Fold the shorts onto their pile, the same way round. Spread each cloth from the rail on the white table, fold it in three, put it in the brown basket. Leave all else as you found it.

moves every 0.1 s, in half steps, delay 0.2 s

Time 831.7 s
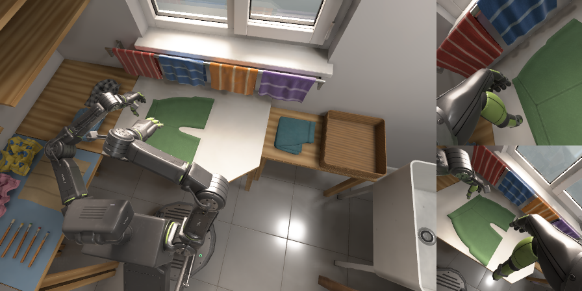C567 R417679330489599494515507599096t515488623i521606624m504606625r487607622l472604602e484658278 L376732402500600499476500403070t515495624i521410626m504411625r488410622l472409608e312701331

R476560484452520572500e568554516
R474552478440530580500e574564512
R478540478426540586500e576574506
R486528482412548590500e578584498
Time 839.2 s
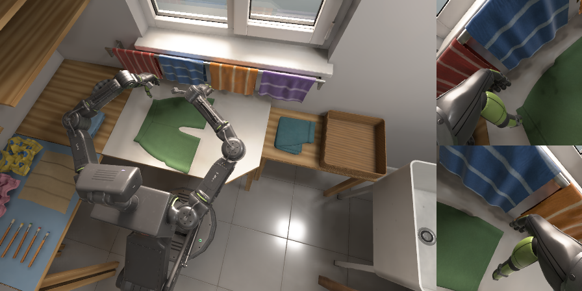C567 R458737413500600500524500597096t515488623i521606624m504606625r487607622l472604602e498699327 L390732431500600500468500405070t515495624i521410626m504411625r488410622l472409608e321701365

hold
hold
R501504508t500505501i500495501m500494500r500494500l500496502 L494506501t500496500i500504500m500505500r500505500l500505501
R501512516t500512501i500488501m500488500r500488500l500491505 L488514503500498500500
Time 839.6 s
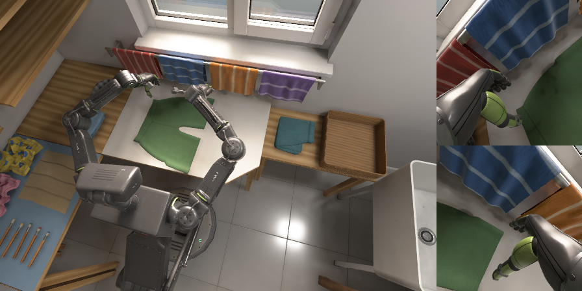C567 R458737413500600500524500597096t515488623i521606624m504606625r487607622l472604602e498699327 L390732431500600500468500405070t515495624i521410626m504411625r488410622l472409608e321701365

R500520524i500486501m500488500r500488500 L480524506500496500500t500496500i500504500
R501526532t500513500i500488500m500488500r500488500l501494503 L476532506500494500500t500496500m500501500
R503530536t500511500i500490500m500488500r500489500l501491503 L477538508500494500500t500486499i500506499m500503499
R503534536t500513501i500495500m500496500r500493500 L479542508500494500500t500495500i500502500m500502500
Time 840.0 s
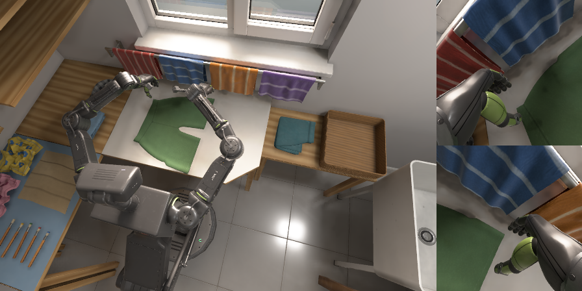C567 R458741418500600500524500597076t515501624i521591626m504593625r488593622l472596607e495702331 L387737432500600500470500405061t515491624i521415626m504415625r488415622l472414609e318704365

R503538534t500504500i500497500m500497500l500498501 L482544506500494500500t500503500i500499500m500499500
R503538534t500514499i500494500m500496500r500498500l500497500 L486546503500494500500i500498500m500498500
R505538532t502527495i500485499m500491499 L492548501i500499500
R505540528t500497500i500501500m500498500r500499500l500497500 L496548498500496500500e494518501
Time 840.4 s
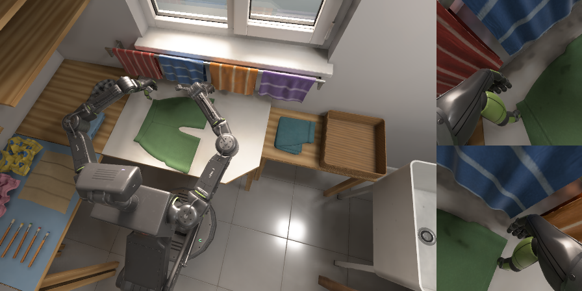C567 R459750427500600499524501597058t515512625i521584626m504586625r488586622l473590609e489707335 L382747434500600500475500403058t515488624i521416625m504416625r488415622l472414609e315709365

R504538522i500505500 L500546498e496516500
R504534518 L502542496e500512502
R503526512 L502532496e500514502
R503518508m500501500 L500520498
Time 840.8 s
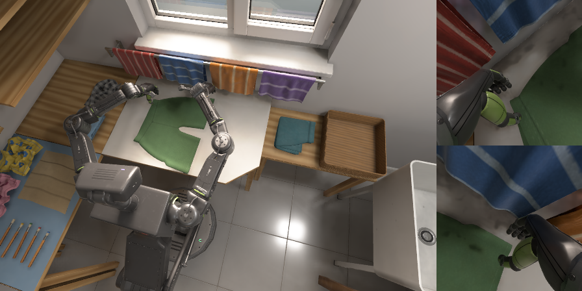C567 R460759432500600500524501597057t515512625i521583626m504584625r488585622l473586609e485712338 L382758434500600499477499403060t515490624i521416625m504415625r488415622l472414609e314712365

L500510498
hold
hold
R502498498
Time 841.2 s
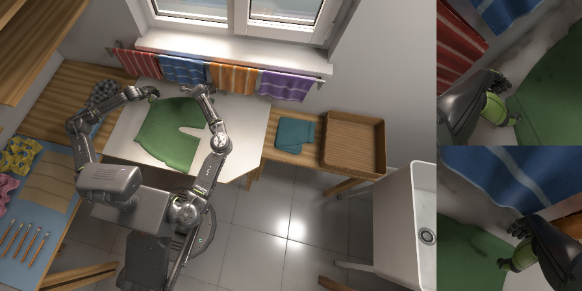C567 R460761434500600500524500597060t515510625i521584625m504584625r488585622l473586609e484714339 L382762434500600499477500403060t515490624i521416625m504415625r488415622l472414609e314714365

hold
hold
hold
L500496496
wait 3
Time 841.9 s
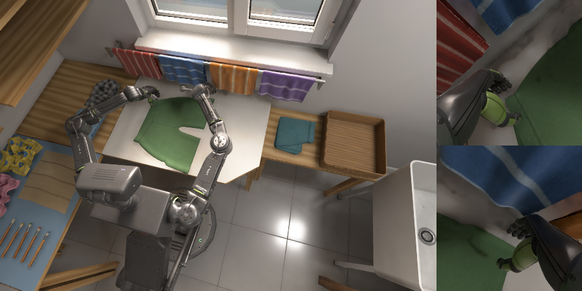C567 R460761434500600500524500597060t515510625i521584625m504584625r488585622l473586609e484714339 L382761434500600500477500403060t515490624i521416625m504415625r488415622l472414609e313714365

L502498498
R500500496 L502500498
R500504496 L502504498
R502504498 L502504498
R502504498 L500504498
R502502498 L500502498
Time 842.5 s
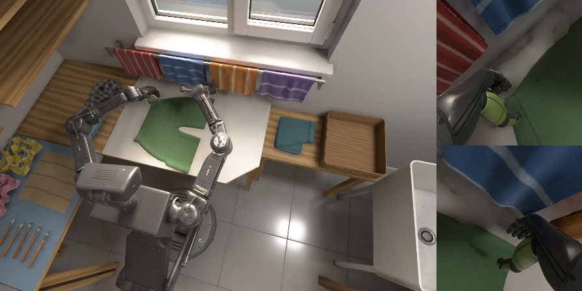C567 R460762434500600500524500597060t515510625i521584625m504584625r488585622l473586609e484714339 L382762434500600500477500403060t515490624i521416625m504415625r488415622l472414609e314714365

R502502498 L500502498
R500504498 L502504498
R500504498 L502504498
R500504498 L502504498
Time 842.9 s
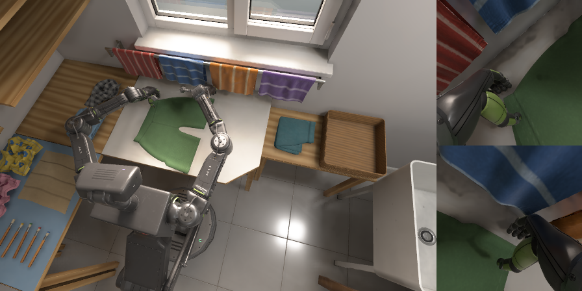C567 R460763434500600500524500597060t515510625i521584625m504584625r488585622l473586609e484715339 L382764434500600500477500403060t515490624i521416625m504415625r488415622l472414609e314715365

R502504498 L500504498
L500504496
R502502496 L502502498
R500504496 L502502498
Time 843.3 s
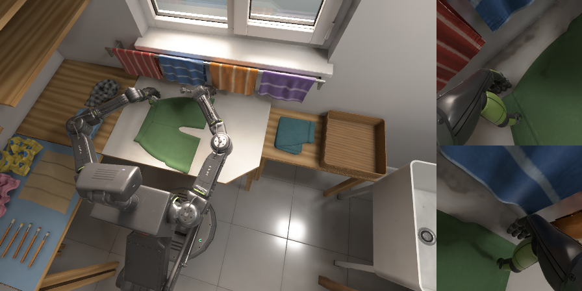C567 R460765434500600500524500597060t515510625i521584625m504584625r488585622l473586609e484716339 L382765434500600499477500403060t515490624i521416625m504415625r488415622l472414609e313715365

R500504498 L502504498
L500502498
hold
Lt501501500
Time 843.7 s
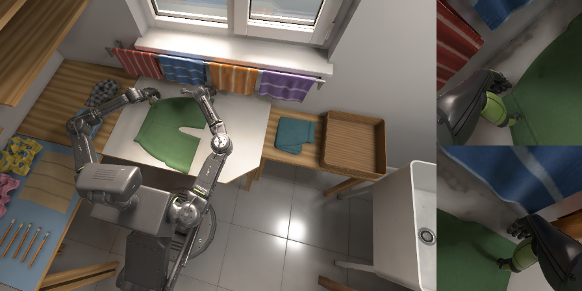C567 R460766434500600500524500597060t515510625i521584625m504584625r488585622l473586609e485716339 L382765434500600499477499403060t515490624i521416625m504415625r488415622l472414609e314716365

hold
R502498498
R502500498
R502504498 L500504498
R500504498
R500504498
R500502498
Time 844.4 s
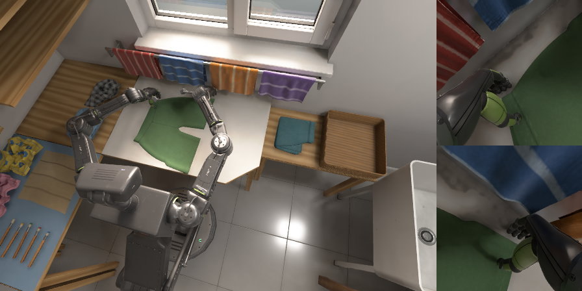C567 R460767434500600500524500597060t515510625i521584625m504584625r488585622l473586609e485717339 L382765434500600499477499403060t515491624i521416625m504415625r488415622l472414609e314716365

R500502498
R500504498
hold
Lt501501501
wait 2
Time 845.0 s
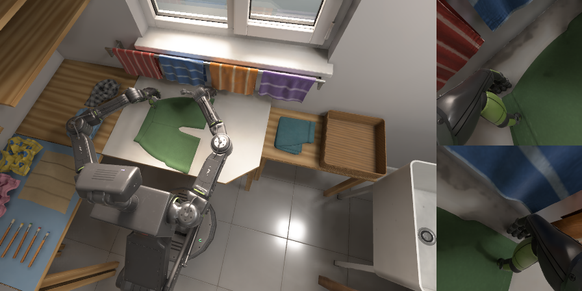C567 R460767434500600500524500597060t515509624i521584625m504584625r488585622l473586609e484717339 L382765434500600499477499403060t515491624i521416625m504415625r488415622l472414609e314716365

hold
Rt500505500i500495500m500495500r500495500l500494500 Lt500497500i500505500m500505501r500505500l500505500
hold
Ri500495500m500495500r500495500l500495500 Li500505500m500505500r500505500l500505500
Rt501505500i500495500m500495500r500495500l500495500 Lt500497500i500505500m500505500r500505500l500504500
Ri500495500m500495500r500495500l500494500 Lt500497500i500505500m500506500r500505500l500505500
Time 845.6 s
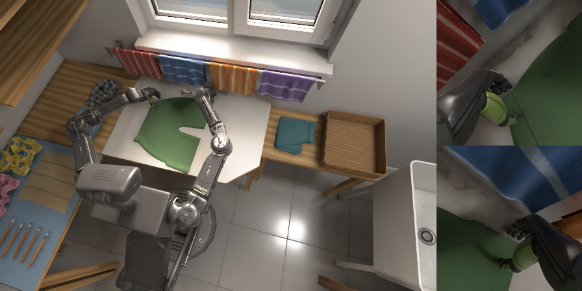C567 R460767434500600500524500597054t514511624i521580625m504580625r488581622l473581609e484717339 L382765434500600499477499403055t515490625i521420625m504420626r488419622l472418609e314716365

Rt501500500i500495500m500495500r500495500 Lt500496500i500505500m500505500r500505500l500505500
Ri500495500m500495500r500495500l500495500 Li500505500m500506500r500505500l500505500
Ri500495500m500495500r500495500l500495500 Lt501495500i500505500m500506500r500505500l500505500
R502504498i500495500m500495500r500495500l500495500 Li500505500m500505500r500505500l500505500
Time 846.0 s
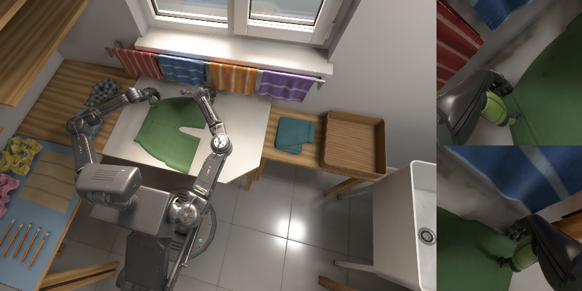C567 R460767434500600500524500597047t515512624i521574626m504574625r488575622l473575609e484717339 L382765434500600499477499403048t514489625i521426625m504426626r488425622l472424609e314716365

Ri500494500m500495500r500495500l500495500 Lt501494500i500505500m500506500r500505500l500505500
Ri500494500m500495500r500495500l500495500 L500504498i500505500m500506500r500505500l500505500
R502506498i500494500m500495500r500495500l500495500 Lt500493500i500505500m500506500r500505500l500505500
Ri500494500m500495500r500495500l500495500 L500504500502500500500t501493500i500506500m500506500r500505500l500505500
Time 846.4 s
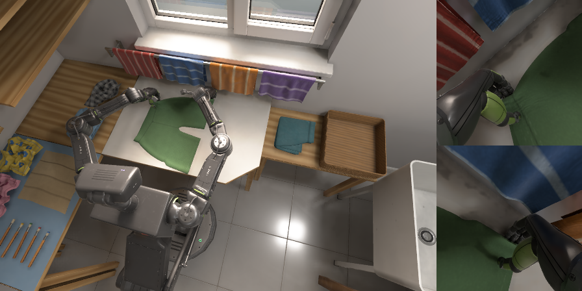C567 R460767434500600500524500597041t515512624i521567626m504568625r488569622l472569609e484717339 L382765434500600499477499403040t515488625i521432626m504433626r488431622l472430609e314716365

Ri500494500m500495500r500495500l500495500 Lt501492500i500506500m500506500r500505500l500506500
Ri500494500m500495500r500495500l500495500 Lt501491500i500506500m500506500r500505500l501506500
Ri500494500m500495500r500495500l500495500 Li500506500m500506500r500505500l501506500
Ri500493500m500495500r500495500l500495500 Lt500491499i500506499m500506499r500505500l500506500
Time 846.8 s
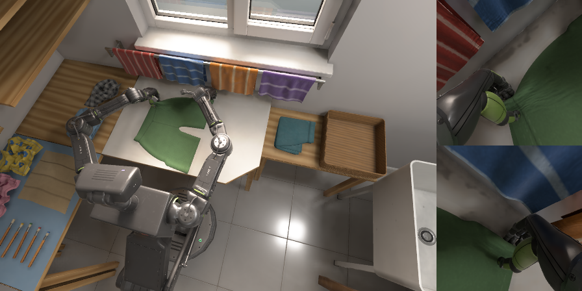C567 R460767434499600500524500597034t515512624i521560626m504562625r488562622l472562609e484717339 L382765434500600499476499403030t515484625i521438626m504440626r488437622l472437609e314716365

Ri500493500m500495500r500495500l500495500 Lt500490499i500506499m500506499r500505500l500505500
Ri500493499m500495500r500495500l500495500 Lt500490500i500506500m500506500r500505500l500505500
Ri500493498m500494500r500495500l500495500 Lt500492500m500505500r500505500l500506500
Rm500494499r500494500l501495500 Lt500492500i500505500m500505500r500505500l500506500
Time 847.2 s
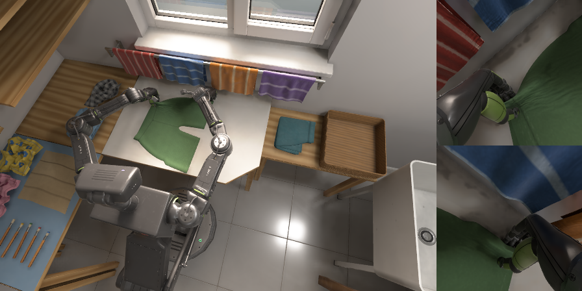C567 R460767434499600500524500597029t515512624i521554626m504557626r488557622l472557609e484717339 L382765434500600499476499403018t515478625i521445625m504446625r488443622l472443609e314716365

Rm500494499r500494500l501495500 Lt500495499i500505499m500502499r500506500
Rt500515499i500498499m500498499r500495500 L498504498t502477494i499511496m500506497r500506500
Rt502534493i498489495m500495497 Lt505461484i498519491m501511494
Rt504549483i497480489m501490494 L498504500t507451474i497524486m501514492
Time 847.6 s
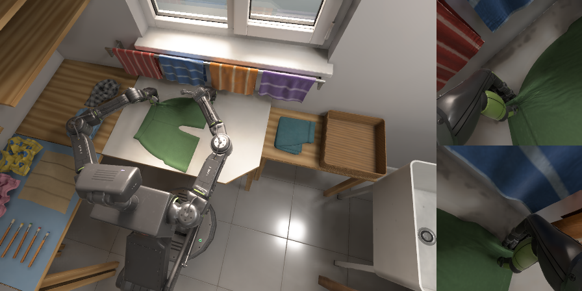C567 R460767434499600500524500597021t515512624i521547624m504549625r488549622l473550609e484717339 L382765434500600499476500403008t515473625i521450625m504451626r487450622l472450610e314716365

R502504500t505545479i498478487m501487493 Li497525486
Rt505540480m501489495 Lm500514492
Rt505540480 Lt506455474
R502504498500500498500t505541479 L500504498i496527485
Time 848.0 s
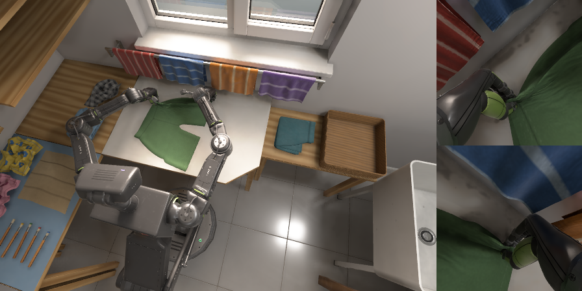C567 R460767434499600500524500597000t516530623i520544623m504544622r488547622l473549609e484717339 L382765434500600500476500403000t516467624i521451625m505452625r488453622l472451609e314716365

Rt505541479 Lt506455474
hold
R504506498t505541478 L500506498
hold
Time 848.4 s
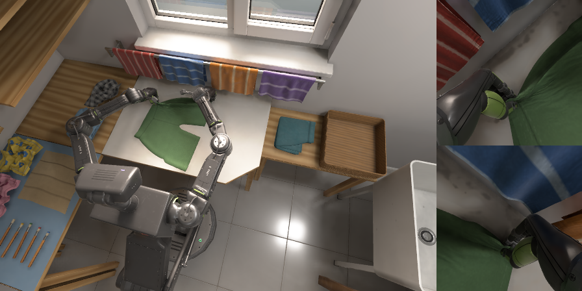C567 R460767434500600500524500597000t517531623i521545624m505543623r488547622l473549609e484717339 L382765434501600500476500403000t516466624i522450625m503453625r488453622l472451609e314716365

Lt506454474
hold
hold
hold
L500504500
hold
R504504498
L500506498
R504506498
L500504498
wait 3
L500506498
R504504498
hold
hold
R504496498 L500498498
R501486494 L500492496
R501472492 L500482496
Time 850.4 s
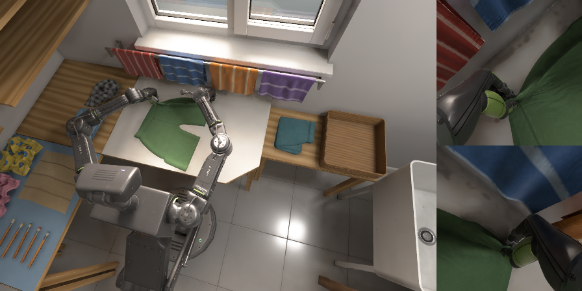C567 R460767434500600500524500597000t517531623i521545624m505543623r488547622l473549609e484717339 L382765434500600500476500403000t516466624i522450625m503453625r488453622l472451609e314716365

R499458488 L499470494
R496450482 L499464490
R496448482 L497466490500500502500t505454473
R498450480 L497468492
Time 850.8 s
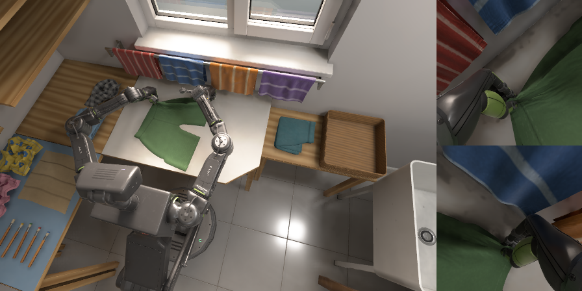C567 R459761432500600500524500597000t516532623i521545624m505543623r488547622l473549609e486713338 L382761434500600500477500403000t517466624i522450626m503453625r488453622l472451609e313714365

R496454478500500502500 L499470490
R496454478 L499472488
R496454474e509472489 L499472488
R493456472 L497474488
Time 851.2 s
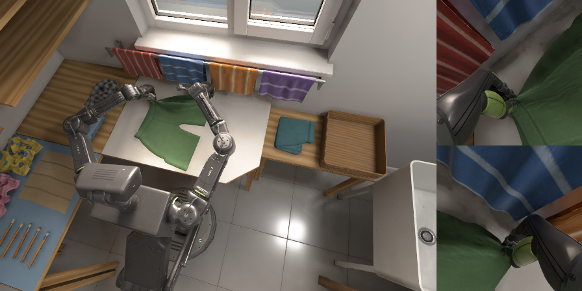C567 R458752429500600500524500597000t516532623i521545624m505543623r488547622l473549609e488709336 L381755432500600500476500403000t516466624i522450626m503453625r488453622l472451609e312712364

R491458469 L497476488
R491458467 L497476488
R491458465 L497476486
R491462463 L497480484
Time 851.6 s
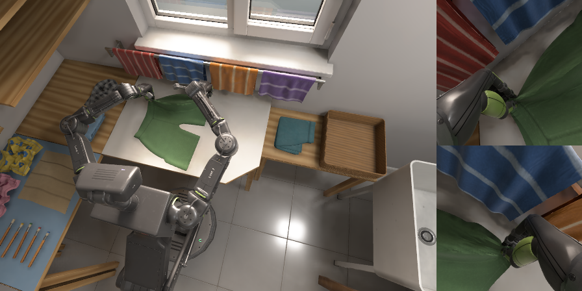C567 R457741422500600500524500597000t516532623i521545624m505543623r488547622l473549609e492703333 L380750430500600500476500403000t516466624i522450626m503453625r488453622l472451609e311710363

R490462461 L498482482
R489466463 L499484484
R491470465 L497486484
R493478470 L497488488e493492495
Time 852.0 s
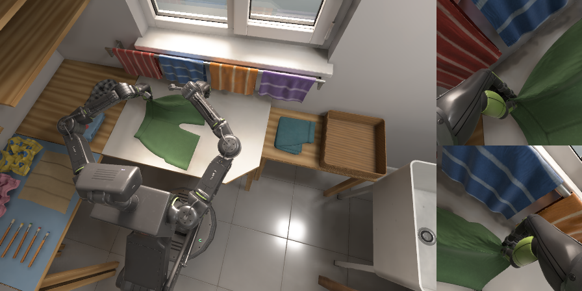C567 R454733414500600501524499597000t516532623i521545624m505543623r488547622l473549609e495699330 L380746426500600500476500403000t516466624i522450626m503453625r488453622l472451609e309708362

R494482478 L499492492e498490496
L499496494
hold
R502498498
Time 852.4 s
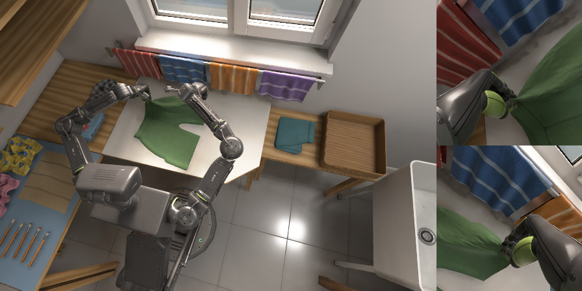C567 R453729409500600501524500597000t516532623i521545624m505543623r488547622l473549609e496697328 L379744424500600500476500403000t516466624i522450626m503453625r488453622l472451609e308707361

hold
hold
hold
hold
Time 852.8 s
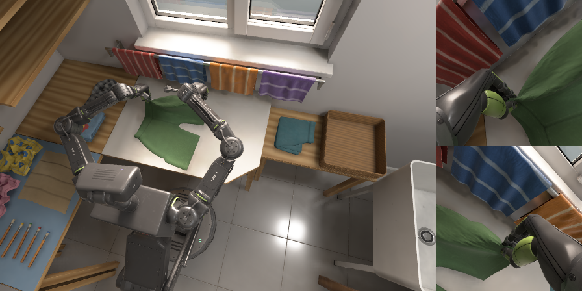C567 R453729409500600500524500597000t516532623i521545624m505543623r488547622l473549609e496697328 L379744424500600500476500403000t516466624i522450625m503453625r488453622l472451609e308707361

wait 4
B496500500
B484500500
B469500500
B456500500
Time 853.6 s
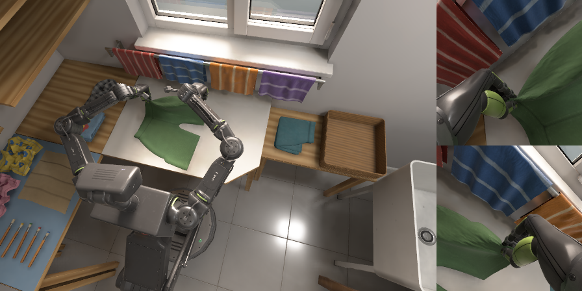C567 R453730409500600500524500597000t516532623i521545624m505543623r488547622l473549609e496697327 L379745424499600499476499403000t516466624i522450625m503453625r488453622l472451609e308707360

B449500500
B448500500
B455500500
B467500500
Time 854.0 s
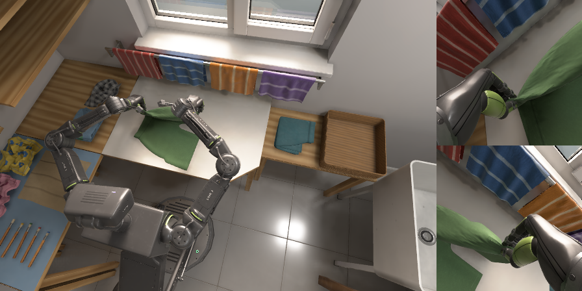C567 R447728385500600501524499597000t516532623i521545624m505543623r488547622l473549609e491696305 L373743400500600500476500403000t516466624i522450625m503453625r488453622l472451609e302706338

R503504506 B483500500
hold
hold
hold
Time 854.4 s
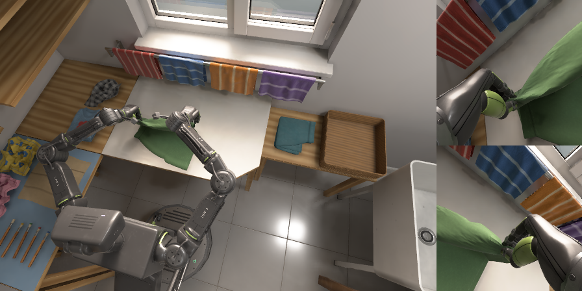C567 R445729376500600501524499597000t516532623i521545624m505543623r488547622l473549609e488697296 L371744392500600500476500403000t516466624i522450625m503453625r488453622l472451609e301707329

hold
L499492492
hold
hold
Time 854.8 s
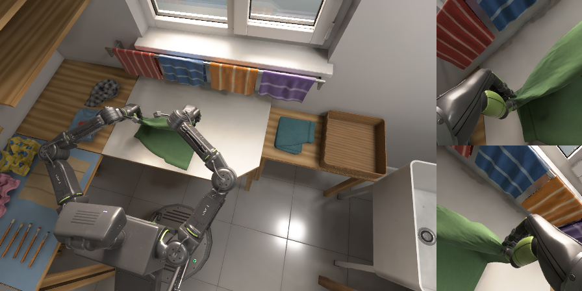C567 R445729377500600500524500597000t516532623i521545624m505543623r488547622l473549609e488697296 L371744393500600500476500403000t516466624i522450625m503453625r488453622l472451609e300707329

hold
hold
hold
hold
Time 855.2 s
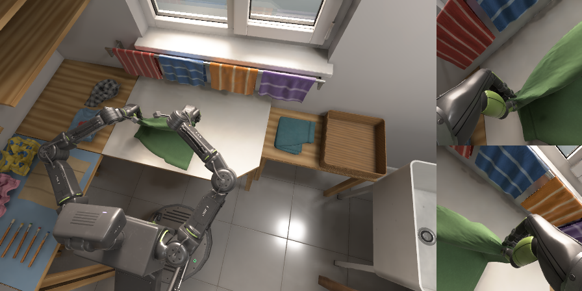C567 R445729377500600500524500597000t516532623i521545624m505543623r488547622l473549609e488697296 L371744393500600500476500403000t516466624i522450625m503453625r488453622l472451609e301707329

R497498488502500500500 L499498494502500500500
R494500478 L497500492
R489502467504500500500 L497504490504500500500
R484504459506500499500 L497506488506500497500
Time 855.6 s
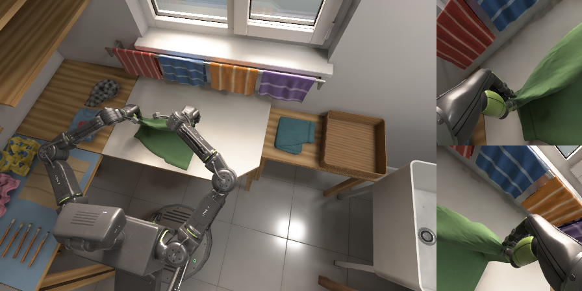C567 R444729375500600501524499597000t516532623i521545624m505543623r488547622l473549609e489697295 L371744392500600501476500403000t516466624i522450625m503453625r488453622l472451609e300707329

R481506452506500497500 L495506486506500497500
R481510450506500497500 L493508485508500499500
R481514450506500499500 L495510484508500497500
R481516452506500499500e515498487 L495510486506500497500
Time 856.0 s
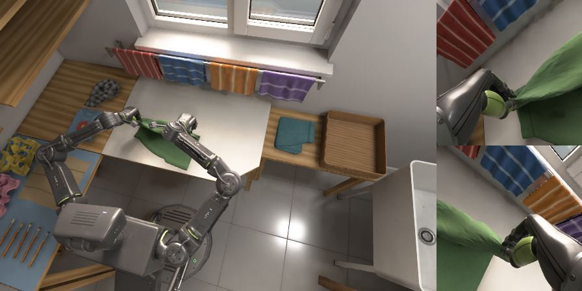C567 R440731366502600506524494597000t516532623i521545624m505543623r488547622l473549609e494697292 L370746390501600506477506403000t516466624i522450626m503453625r488453622l472451609e296708327

R484518453506500497500 L495510486506500499500
R484518455506500497500 L495510484506500499500
R484520457506500499500 L497510486508500497500
R484522457506498499500 L497510488508500497500
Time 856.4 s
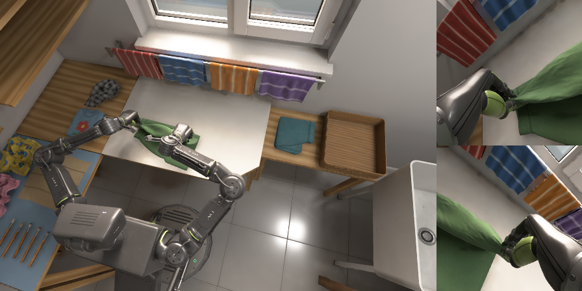C567 R437735356503599511524488596000t516532623i521545624m505543623r488547622l473549609e496697289 L369749387502599510477511403000t516466624i522450626m503453625r488453622l472451609e292710325

R486524459506498497500 L497512486506500497500
R486526461506500497500 L495512486506500497500
R486532461506500499500 L497512488508500499500
R487536463506500499500e498508504 L497512488508500499500
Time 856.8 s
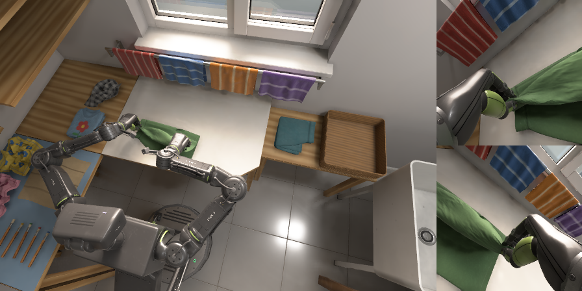C567 R433741348504599517523483596000t516532623i521545624m505543623r488547622l473549609e498699289 L368752385504599516477516404000t517466624i522450626m503453625r488453622l472451609e289713323

R489538465506500497500e495506507 L497514488508500497500
R489538467506500497500 L497514488508500497500
R489540469506500497500 L497512490506500499500
R492536475506500497500 L499510492506500499500
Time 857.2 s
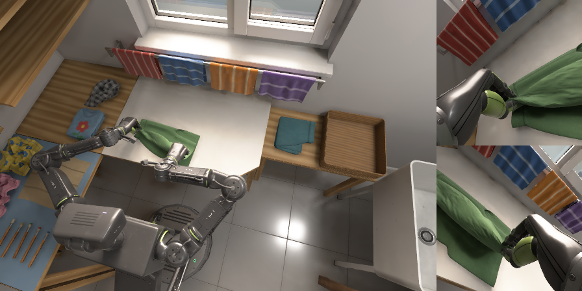C567 R430750340505598522523478595000t516532623i521545624m505543623r488547622l473549609e497701290 L367756383505597522477523405000t517465624i522450626m503453625r488453622l472451609e287715321

R494530480 L499508492
R497520486502500500500 L499506494502500500500
R499510490 L500502496502500500500
hold
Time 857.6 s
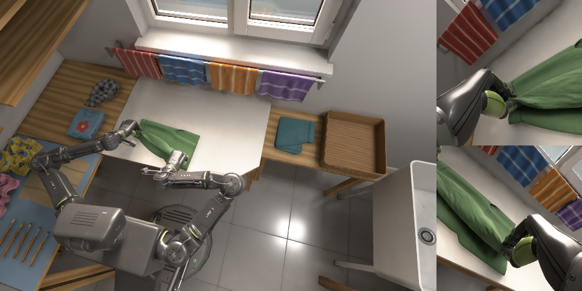C567 R429756336506597525523475594000t517532623i521545624m505543623r488547622l473549609e496705293 L367758382506597525477525406000t517465624i522450626m503453625r488453622l472451609e286717320

hold
hold
R502488504 L502494504498500500500
R505476510498500500500 L503488510
R510466517494500501500 L505482516496500500500
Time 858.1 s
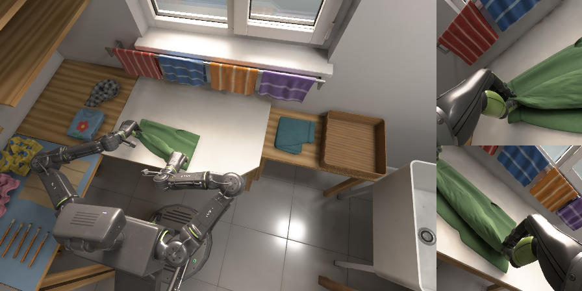C567 R429757336506597525523474594000t517532623i521545624m505543623r488547622l473549609e496705293 L367758382506597525477526406000t517465624i522450626m503453625r488453622l472451609e285717320

R510458523492500503500e507476485 L506480520494500503500
R513454529492500503500e505476486 L508478523492500503500
R515450535492500503500e505480487 L508478525490500503500
R515452537492500503500e501484492 L508478525490500503500
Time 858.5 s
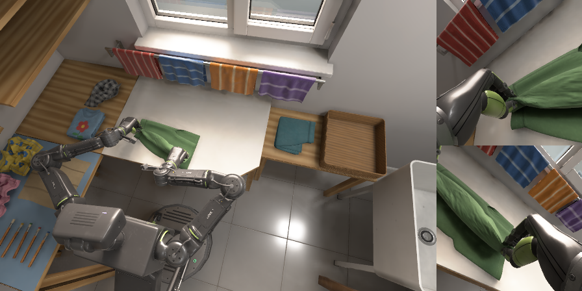C567 R430749341505598520523479595000t517532623i521545624m505543623r488547622l473549609e497700290 L368755386505598521477522405000t517465624i522450626m503453625r488453622l472451609e289715323

R515454537492500503500 L508478525492500503500
R516458539492500501500 L509480527492500503500
R516460541492500501500 L509482527492500503500
R518462543492500503500 L508482525492500503500e527482514
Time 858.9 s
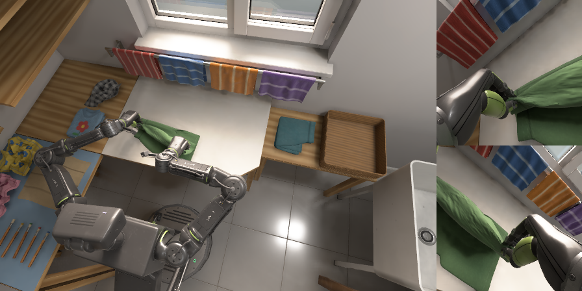C567 R433740349503599513524486596000t517532623i521545624m505543623r488547622l473549609e497697289 L369751392503599513476514404000t517465624i522450626m503453625r488453622l472451609e294712326

R518464547492500503500 L508482525492500503500
R521466548494500503500 L508484525492500503500
R521468548494500503500 L509486527492500503500
R520474546492500501500 L508488525494498503500
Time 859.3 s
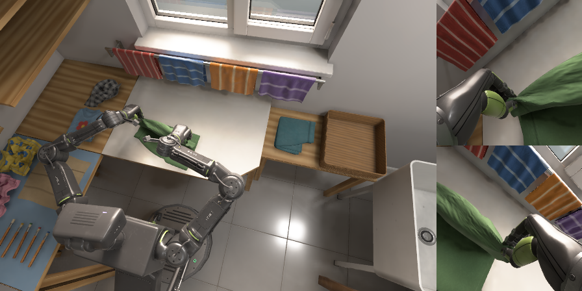C567 R437732359502600507524493597000t517532623i521545624m505543623r488547622l473549609e494696291 L371747398502600507476507403000t517465624i522450626m503453625r488453622l472451609e301709330

R516478541494500501500e477490514 L508490521494498503500
R513484533496500500500 L505492516494500501500
R510488523498500502500 L505492510
R507492509
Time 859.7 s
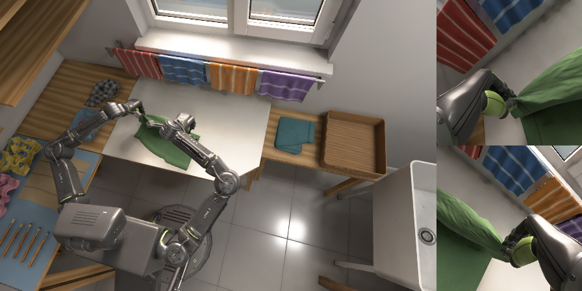C567 R441727369500600501524499597000t517532623i521545624m505543623r488547622l473549609e489694294 L373745403500600501476501403000t517465624i522450626m503453625r488453622l472451609e307707332

hold
Rt505541478
R502498498
hold
